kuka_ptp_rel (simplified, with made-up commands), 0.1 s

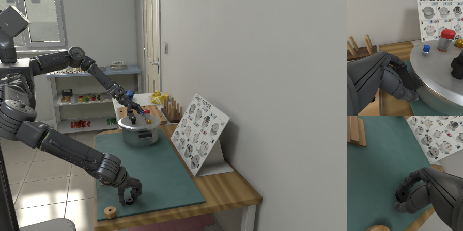R joints 102 92 -134 75 143 -41 -79, 391 -568 22, 0 0 -100, 86 50 0, 39, tips 13 13 104, 20 65 105, 6 65 105, -9 34 56, -18 33 50. L joints 103 25 -142 82 63 7 100, 615 58 92, -10 -63 -77, -99 16 0, 60, tips 13 -3 105, 18 -76 106, 4 -76 105, -11 -76 102, -23 -77 91. Torso joints 707. Base. Camera 184 -1386 624, 40 86 -33, 91 -42 0

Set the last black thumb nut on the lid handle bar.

R: GRIP(35.5)
R: SET_thumb({thumb_x -0.1, thumb_y 2.7, thumb_z 0.0})
R: SET_index({index_x 0.0, index_y -3.2, index_z 0.0})
R: SET_middle({middle_x 0.0, middle_y -2.1, middle_z 0.0})
L: GRIP(45.4)
L: SET_middle({middle_x -0.7, middle_y 1.0, middle_z -0.9})
